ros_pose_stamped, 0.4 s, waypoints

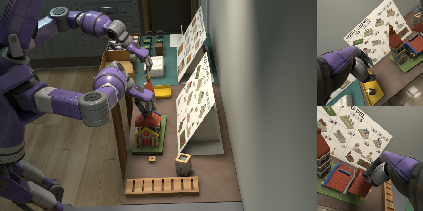R 473 -288 185, 1 -2 -100, 78 -62 2, 2, tips 15 35 124, 24 51 125, 7 53 124, -10 33 67. L 596 -13 211, 0 0 -100, -76 65 0, 28, tips 15 -25 124, 23 -68 126, 6 -69 125, -9 -40 66. Base. Camera -103 -1550 1166, 37 74 -57, 87 -49 -7
right_pose: {position: {x: 0.4727, y: -0.2878, z: 0.1848}, orientation: {x: 0.900, y: 0.436, z: 0.000, w: 0.011}}
right_gripper: {position: 0.0022}
right_thumb: {thumb_x: 0.0150, thumb_y: 0.0347, thumb_z: 0.1236}
right_index: {index_x: 0.0244, index_y: 0.0510, index_z: 0.1252}
right_middle: {middle_x: 0.0066, middle_y: 0.0527, middle_z: 0.1241}
right_ring: {ring_x: -0.0095, ring_y: 0.0333, ring_z: 0.0665}
left_pose: {position: {x: 0.5955, y: -0.0130, z: 0.2110}, orientation: {x: -0.420, y: 0.907, z: 0.000, w: 0.001}}
left_gripper: {position: 0.0284}
left_thumb: {thumb_x: 0.0151, thumb_y: -0.0250, thumb_z: 0.1242}
left_index: {index_x: 0.0234, index_y: -0.0682, index_z: 0.1256}
left_middle: {middle_x: 0.0061, middle_y: -0.0687, middle_z: 0.1255}
left_ring: {ring_x: -0.0095, ring_y: -0.0397, ring_z: 0.0659}
base: {forward: 0.0000, left: 0.0000, turn_left: 0.000}

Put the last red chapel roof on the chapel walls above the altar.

right_pose: {position: {x: 0.4737, y: -0.2861, z: 0.1828}, orientation: {x: 0.900, y: 0.436, z: -0.011, w: 0.017}}
right_gripper: {position: 0.0000}
right_thumb: {thumb_x: 0.0192, thumb_y: 0.0599, thumb_z: 0.1126}
right_index: {index_x: 0.0198, index_y: 0.0378, index_z: 0.1190}
right_middle: {middle_x: 0.0052, middle_y: 0.0421, middle_z: 0.1183}
right_ring: {ring_x: -0.0096, ring_y: 0.0333, ring_z: 0.0663}
left_pose: {position: {x: 0.5954, y: -0.0128, z: 0.2103}, orientation: {x: -0.420, y: 0.907, z: 0.000, w: 0.001}}
left_gripper: {position: 0.0280}
left_thumb: {thumb_x: 0.0152, thumb_y: -0.0248, thumb_z: 0.1244}
left_middle: {middle_x: 0.0067, middle_y: -0.0680, middle_z: 0.1258}
left_ring: {ring_x: -0.0095, ring_y: -0.0394, ring_z: 0.0657}
base: {forward: 0.0000, left: -0.0004, turn_left: 0.000}
